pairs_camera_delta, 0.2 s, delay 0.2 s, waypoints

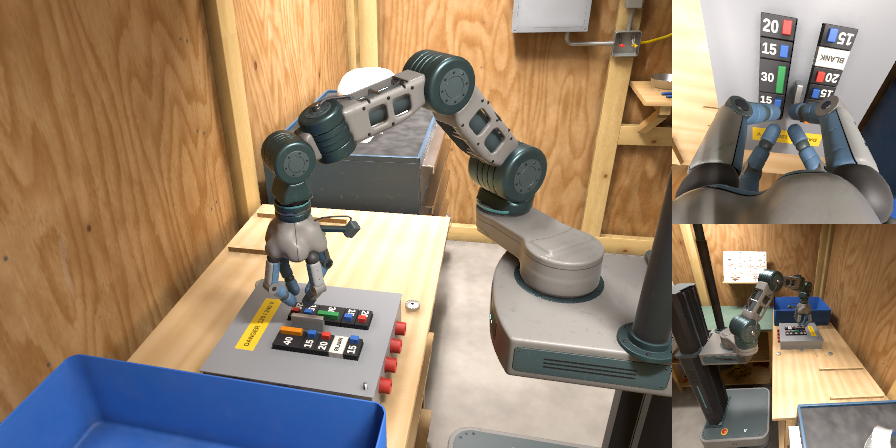R -63 123 983, 4 87 48, -79 33 -52, 22, tips 0 -20 156, 21 0 156, 0 21 156, -20 0 156. Base. Camera 704, -6 -88 -47

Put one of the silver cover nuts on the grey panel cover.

position x=-46 y=-32 z=+86 rotation rx=-1.9 ry=-29.3 rz=-16.5 grip=+9 thumb thumb_x=+0 thumb_y=-5 thumb_z=+2 index index_x=+4 index_y=+0 index_z=+1 middle middle_x=+0 middle_y=+5 middle_z=+2 ring ring_x=-5 ring_y=+0 ring_z=+1 | base forward=+0 left=+0 turn_left=+0.0
